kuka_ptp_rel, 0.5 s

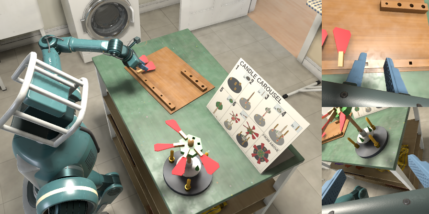R joints -29 53 67 127 -63 84 -12, 318 -363 215, 57 65 -50, 58 -75 -31, 110. L joints 65 96 -60 120 -108 62 39, 447 451 145, 61 9 -78, 16 -99 0, 32. Torso joints 340. Base. Camera 224 -644 1180, 17 61 -77, 96 -27 0

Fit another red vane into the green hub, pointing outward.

R: PTP_REL {A1 -0.01, A2 -0.06, A3 0.00, A4 0.02, A5 -0.01, A6 0.01, A7 -0.03}
L: PTP_REL {A1 2.10, A2 2.90, A3 -8.22, A4 -6.76, A5 -3.26, A6 -4.38, A7 3.61}
